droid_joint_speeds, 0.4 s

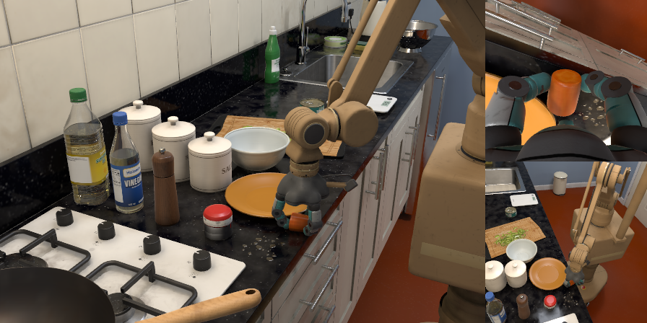R joints -47 45 154 0 90 -35, 373 370 26, 0 0 -100, 14 99 0, 40, tips 0 -30 120, 25 14 119, -28 16 119. Torso joints 171. Camera 28 1304 635, 42 -80 -43, -89 -46 -1

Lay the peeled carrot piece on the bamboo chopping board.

[0.01, -0.16, -0.14, 0.00, 0.00, -0.01, 0.81, 0.000, 0.000, 0.000, 0.000, 0.000, 0.000, 0.000, 0.000, 0.000, 0.000]
